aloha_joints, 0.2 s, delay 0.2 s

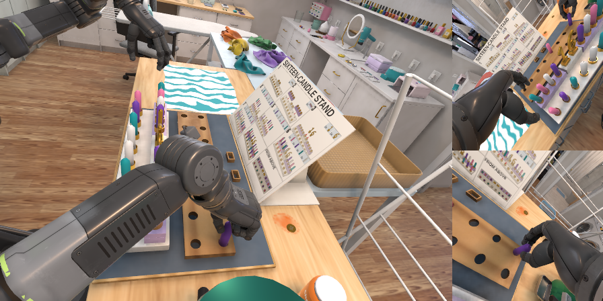R joints 102 44 -83 84 -109 71 -143, 634 -240 80, -1 0 -100, 100 8 0, 13, tips 15 32 124, 24 60 125, 6 61 125, -10 41 65, -21 39 59. L joints 114 59 -67 112 94 -89 31, 447 218 217, 0 0 -100, -91 42 0, 70, tips 15 -4 124, 24 -89 125, 6 -89 125, -10 -40 66, -21 -39 59. Torso joints 217. Base. Camera 492 -510 508, 26 74 -62, 96 -17 20
[1.982, 1.023, -1.168, 1.951, 1.632, -1.557, 0.547, 0.73, 0.015, -0.004, 0.124, 0.024, -0.089, 0.125, 0.006, -0.089, 0.125, -0.010, -0.040, 0.066, -0.021, -0.039, 0.059, 1.778, 0.776, -1.442, 1.461, -1.895, 1.238, -2.504, 0.14, 0.015, 0.032, 0.124, 0.024, 0.060, 0.125, 0.006, 0.061, 0.125, -0.010, 0.041, 0.065, -0.021, 0.039, 0.059, 0.217, 0.000, 0.000, 0.000]

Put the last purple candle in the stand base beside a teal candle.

[1.983, 1.023, -1.168, 1.952, 1.633, -1.558, 0.547, 0.73, 0.015, -0.004, 0.124, 0.024, -0.090, 0.125, 0.006, -0.089, 0.125, -0.010, -0.040, 0.066, -0.021, -0.039, 0.059, 1.816, 0.764, -1.427, 1.440, -1.868, 1.280, -2.525, 0.00, 0.016, 0.048, 0.119, 0.022, 0.052, 0.123, 0.006, 0.055, 0.122, -0.010, 0.041, 0.060, -0.020, 0.040, 0.055, 0.217, 0.000, 0.000, 0.000]
